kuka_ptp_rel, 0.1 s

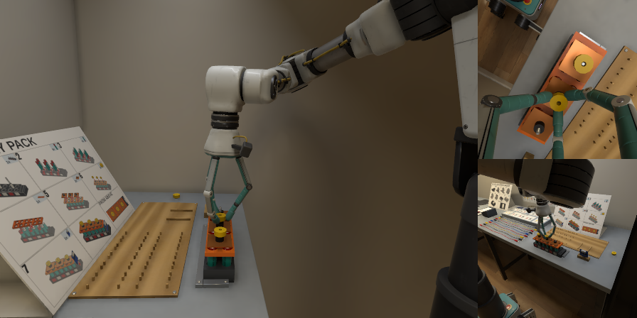R joints 56 66 -84 134 62 -82 68, 396 -255 97, 1 0 -100, 100 2 1, 19, tips 0 -14 199, 15 9 198, -13 9 198. Torso joints 515. Base. Camera 404 304 351, -8 -98 -21, -100 7 5

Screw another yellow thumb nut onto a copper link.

PTP_REL {A1 -1.23, A2 -0.51, A3 1.23, A4 -0.08, A5 -0.45, A6 -1.08, A7 12.66}
GRIP(4.5)
